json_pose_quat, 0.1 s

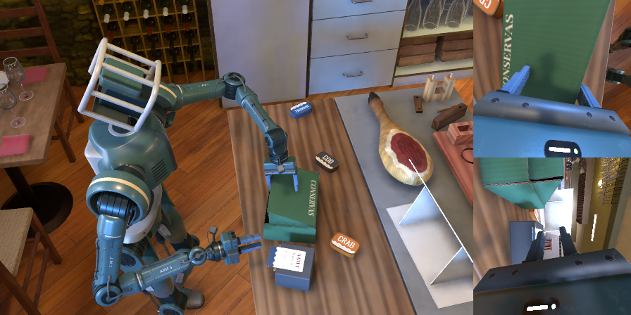R 439 -123 970, 91 40 -5, -3 17 98, 30. L 508 119 970, 15 -25 -96, -99 2 -16, 85. Base. Camera 591 -1075 2381, -14 68 -72, 99 14 -7
{"right": {"position": [0.439, -0.123, 0.970], "rotation": [0.425, 0.342, 0.637, 0.545], "gripper": 0.030}, "left": {"position": [0.508, 0.119, 0.970], "rotation": [0.035, 0.683, -0.715, 0.144], "gripper": 0.085}, "base": [0.000, 0.000, 0.000]}

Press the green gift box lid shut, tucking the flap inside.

{"right": {"position": [0.436, -0.137, 0.967], "rotation": [0.408, 0.416, 0.621, 0.525]}, "left": {"position": [0.508, 0.120, 0.965], "rotation": [0.041, 0.685, -0.715, 0.136], "gripper": 0.084}}
